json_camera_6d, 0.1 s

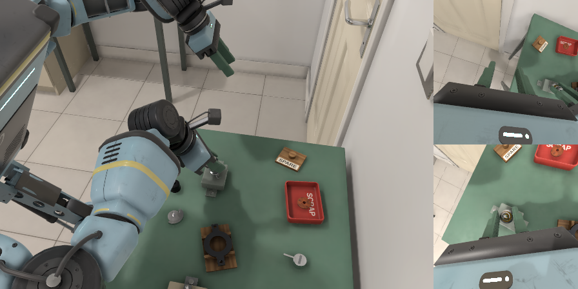R -3 39 787, 52 37 77, 45 65 -62, 28. L 29 -195 858, 58 59 57, -8 73 -68, 44. Base. Camera 662, -1 -68 -73
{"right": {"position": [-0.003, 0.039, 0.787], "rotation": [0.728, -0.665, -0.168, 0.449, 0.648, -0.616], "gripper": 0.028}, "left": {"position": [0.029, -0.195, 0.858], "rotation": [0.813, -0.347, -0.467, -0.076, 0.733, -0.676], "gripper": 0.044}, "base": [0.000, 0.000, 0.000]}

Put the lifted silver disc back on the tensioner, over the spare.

{"right": {"position": [-0.003, 0.038, 0.787], "rotation": [0.727, -0.665, -0.169, 0.450, 0.647, -0.615], "gripper": 0.000}, "left": {"position": [0.029, -0.195, 0.858], "rotation": [0.813, -0.347, -0.467, -0.076, 0.733, -0.676], "gripper": 0.044}, "base": [0.000, 0.000, 0.000]}
